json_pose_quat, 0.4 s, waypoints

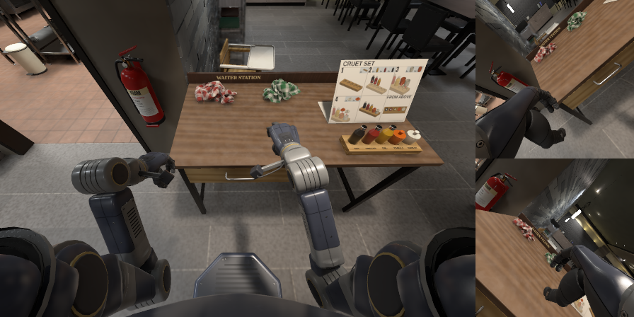R 487 -123 1012, 51 -8 -86, 85 20 49, 40, tips 15 19 124, 24 75 126, 6 74 125, -10 40 66, -21 39 59. L 379 230 962, 0 0 -100, -100 9 0, 40, tips 15 -20 124, 24 -74 126, 7 -74 125, -10 -40 66, -21 -39 60. Base. Head 0 54. Camera 105 0 1452, 58 0 -81, 0 -100 0
{"right": {"position": [0.487, -0.123, 1.012], "rotation": [0.230, 0.615, 0.741, 0.139], "gripper": 0.040, "thumb": [0.015, 0.019, 0.124], "index": [0.024, 0.075, 0.126], "middle": [0.006, 0.074, 0.125], "ring": [-0.010, 0.040, 0.066], "little": [-0.021, 0.039, 0.059]}, "left": {"position": [0.379, 0.230, 0.962], "rotation": [0.002, -0.674, 0.739, 0.000], "gripper": 0.040, "thumb": [0.015, -0.020, 0.124], "index": [0.024, -0.074, 0.126], "middle": [0.007, -0.074, 0.125], "ring": [-0.010, -0.040, 0.066], "little": [-0.021, -0.039, 0.060]}, "base": [0.000, 0.000, 0.000], "head": [0.000, 0.949]}

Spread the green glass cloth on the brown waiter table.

{"right": {"position": [0.405, -0.218, 0.973], "rotation": [0.031, 0.663, 0.747, 0.029], "gripper": 0.041, "middle": [0.006, 0.073, 0.125]}, "left": {"position": [0.379, 0.230, 0.963], "index": [0.024, -0.074, 0.125]}}
